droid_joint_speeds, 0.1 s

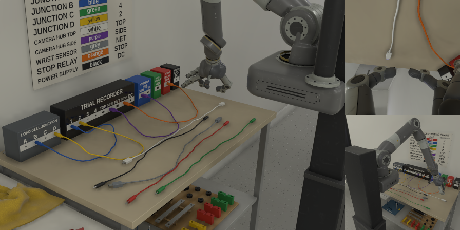R joints 3 56 -26 112 5 -6 -30, 541 -328 76, 20 -44 -88, 96 26 9, 28, tips 0 -27 158, 30 124 157, 0 24 160, -30 125 157. Torso joints 944. Base. Camera -388 1323 761, 52 -76 -40, -82 -58 3

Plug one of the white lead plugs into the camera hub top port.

[-0.52, 0.38, -0.43, -0.05, 0.51, 0.42, 0.48, 0.82, 0.000, 0.000, 0.000, 0.000, 0.000, 0.000, 0.000, 0.000, 0.000, 0.000, 0.000, 0.000, 0.000, 0.000, 0.000, 0.00]
